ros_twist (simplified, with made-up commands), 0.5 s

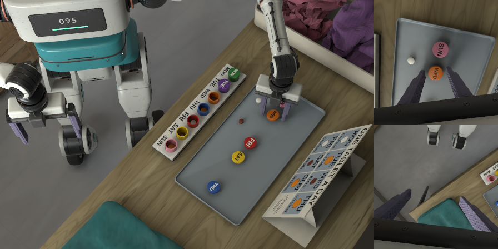R 465 -57 282, 0 0 -100, 0 100 0, 128. L 328 578 25, 0 0 -100, 43 90 0, 56. Base. Camera 1179 257 1562, -48 3 -88, 11 99 -3

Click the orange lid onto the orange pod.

right_twist: {linear: {x: 0.000, y: 0.000, z: 0.000}, angular: {x: 0.00, y: 0.00, z: 0.00}}
right_gripper: {position: 0.128}
left_twist: {linear: {x: 0.000, y: -0.001, z: -0.001}, angular: {x: 0.00, y: 0.00, z: 0.00}}
left_gripper: {position: 0.016}
cmd_vel: {linear: {x: 0.000, y: 0.000}, angular: {z: 0.000}}
